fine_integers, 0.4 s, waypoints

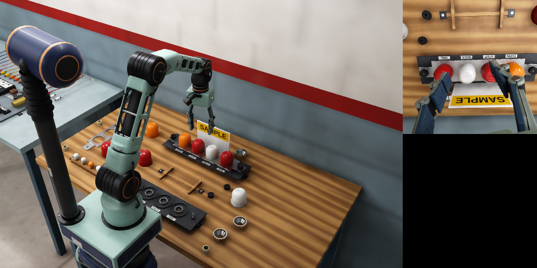R 532 49 231, 0 0 -100, -23 97 0, 72. Base. Camera -559 -759 1190, 65 48 -59, 59 -81 -1
53207,4870,23064,3700,-31152,9,7245,0,0,0

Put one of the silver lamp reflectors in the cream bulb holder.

66324,-1984,23197,1831,-31365,-28,7243,-15,-4,-1
